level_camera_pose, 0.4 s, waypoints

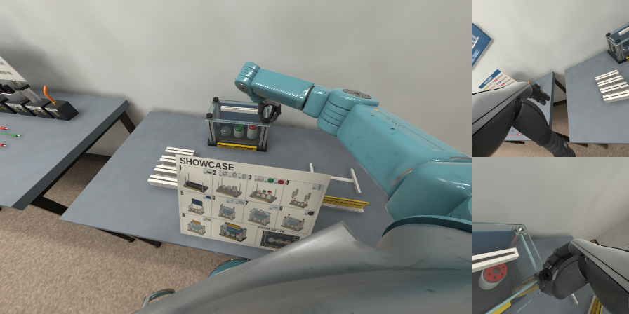R 131 426 536, -1 100 0, 94 0 34, 20, tips 13 29 124, 24 64 125, 6 64 124. L -479 177 141, 0 100 0, 34 0 -94, 96, tips 15 12 123, 21 -106 124, 4 -106 125. Base. Head -20 52. Camera 1389, 0 79 62, 100 0 0
R533606384499600500594500534020t500500500i500500500m500500500 L380544285500600500534500406096t500500500i500500500m500500500 B500500500 E500500

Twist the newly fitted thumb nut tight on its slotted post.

R533606384500600500599500510005t507518495i499493498m499494498 L380544286500600500534500406096
